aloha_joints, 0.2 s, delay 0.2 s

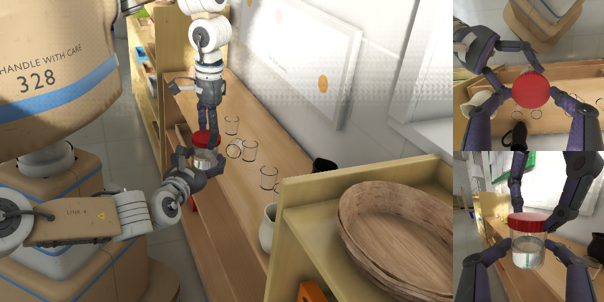R joints 51 9 -79 70 -20 30 128, 350 157 139, -12 99 -5, 99 12 0, 51, tips 0 -34 145, 0 33 147. L joints 120 19 -110 115 -70 17 138, 354 158 189, -1 0 -100, -68 73 0, 58, tips 0 43 146, 0 -32 146. Torso joints 346. Camera 734 -549 655, -36 77 -53, 89 45 4
[2.095, 0.329, -1.921, 1.998, -1.214, 0.300, 2.401, 0.46, 0.000, 0.043, 0.146, 0.000, -0.032, 0.146, 0.891, 0.150, -1.382, 1.226, -0.354, 0.531, 2.233, 0.40, 0.000, -0.034, 0.145, 0.000, 0.033, 0.147, 0.346]

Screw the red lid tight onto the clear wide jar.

[2.076, 0.331, -1.912, 2.001, -1.224, 0.275, 2.525, 0.34, 0.000, 0.015, 0.140, 0.000, 0.007, 0.131, 0.891, 0.150, -1.382, 1.227, -0.354, 0.530, 2.233, 0.28, 0.000, -0.010, 0.139, 0.000, -0.004, 0.133, 0.346]
